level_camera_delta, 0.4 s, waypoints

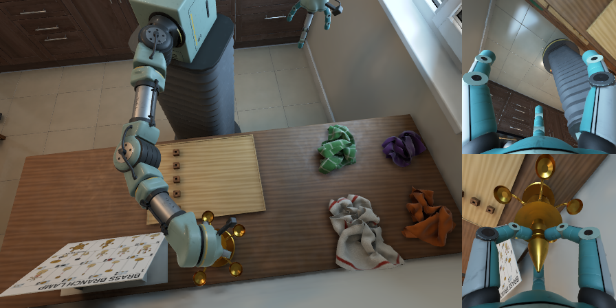R -78 720 9, 1 100 0, 16 0 -99, 22, tips 0 -20 132, 16 9 132, -17 9 133. L 265 584 752, 0 100 0, -34 0 -94, 142, tips 0 82 147, 71 -41 147, -71 -41 147. Base. Camera 1010, -2 92 39, 100 2 0

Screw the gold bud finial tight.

R500500500500508500499i500500500m500501500 L500500500500500500500 B500500500
